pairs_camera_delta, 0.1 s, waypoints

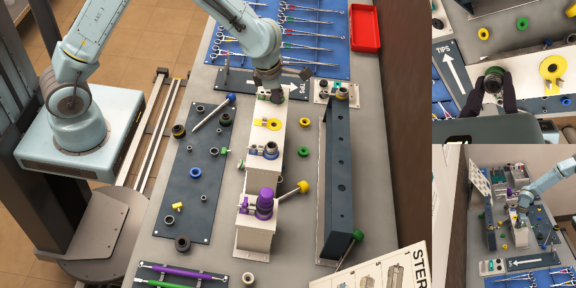R 162 -123 1107, 31 64 70, -17 76 -63, 31. Base. Camera 917, 0 -63 -77

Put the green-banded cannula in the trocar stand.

position x=+1 y=+0 z=+0 rotation rx=+0.2 ry=+0.4 rz=+0.4 grip=+10 | base forward=+0 left=+0 turn_left=+0.0
